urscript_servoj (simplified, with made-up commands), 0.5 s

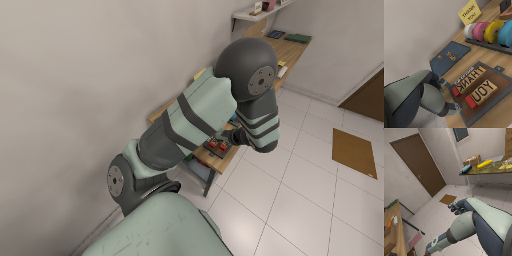R joints 158 69 69 141 73 14 68, 460 -228 385, 68 66 -33, 61 -75 -24, 81, tips 13 -10 103, 18 89 104, 3 90 105, -11 90 102. L joints 137 -9 25 115 52 -28 107, 432 216 102, 16 3 -99, 19 -98 0, 28, tips 12 -12 105, 12 -67 105, 5 -36 62, -8 -34 55. Torso joints 694. Base. Head 49 51. Camera 103 56 621, 40 47 -78, 76 -65 0
right: servoj([2.7544, 1.1982, 1.1964, 2.4688, 1.2749, 0.2359, 1.1873])
right: rq_move(0)
right: set_thumb([0.013, -0.010, 0.103])
right: set_index([0.018, 0.089, 0.104])
right: set_middle([0.003, 0.090, 0.105])
right: set_ring([-0.011, 0.090, 0.102])
left: servoj([2.3832, -0.1610, 0.4303, 2.0141, 0.9117, -0.4802, 1.8599])
left: rq_move(168)
left: set_thumb([0.012, -0.012, 0.105])
left: set_index([0.012, -0.067, 0.105])
left: set_middle([0.005, -0.036, 0.062])
left: set_ring([-0.008, -0.034, 0.055])
set_torso([0.694])
set_base([0.000, 0.000, 0.0000])
set_head([0.8638, 0.8981])

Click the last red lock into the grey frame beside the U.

right: servoj([2.7519, 1.1980, 1.1952, 2.4657, 1.2730, 0.2374, 1.1842])
left: servoj([2.5761, -0.0974, 0.4666, 2.1514, 0.9283, -0.5428, 1.8207])
left: rq_move(128)
left: set_thumb([0.012, -0.002, 0.105])
left: set_index([0.012, -0.077, 0.105])
left: set_middle([0.006, -0.037, 0.062])
set_base([0.000, 0.000, 0.0001])
